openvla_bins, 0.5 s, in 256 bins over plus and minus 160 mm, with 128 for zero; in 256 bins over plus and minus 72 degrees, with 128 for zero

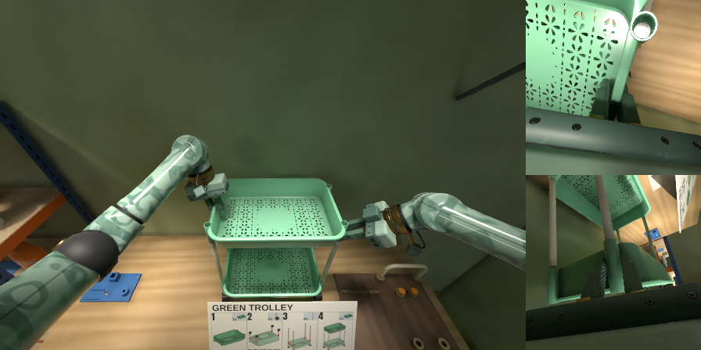R 227 158 553, -65 40 65, -39 56 -73, 23. L -135 115 611, 23 84 49, -97 19 13, 12. Base. Head 0 38. Camera 1688, 0 -79 -61

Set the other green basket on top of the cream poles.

128 133 132 128 128 128 0 128 132 131 128 128 128 1 128 128 128 128 128
